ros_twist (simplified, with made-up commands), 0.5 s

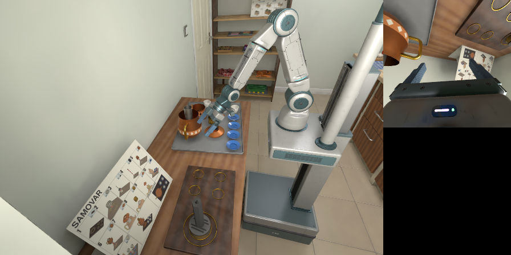R 515 206 217, 56 37 -74, -55 84 0, 110. Camera 304 965 827, 27 -75 -61, -96 -28 -8

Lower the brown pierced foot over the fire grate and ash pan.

twist: {linear: {x: 0.057, y: -0.239, z: -0.026}, angular: {x: 0.03, y: -0.07, z: -0.32}}
gripper: {position: 0.110}
